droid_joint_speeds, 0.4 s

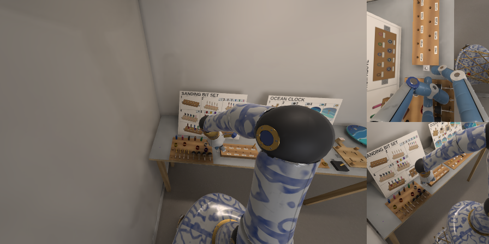R joints -21 20 14 120 -45 48 -97, 452 121 936, 28 -36 -89, -91 20 -37, 25, tips 0 28 102, 14 8 147, -14 9 147. Torso joints 516. Base. Camera 15 180 1541, 64 25 -72, 36 -93 0

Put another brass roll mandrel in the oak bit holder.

[-0.05, 0.48, 0.40, -0.77, 0.68, 0.69, -0.68, 0.82, 0.000, 0.000, 0.000, 0.000, 0.000, 0.000, 0.000, 0.000, 0.000, 0.000, 0.000, 0.000, 0.000]
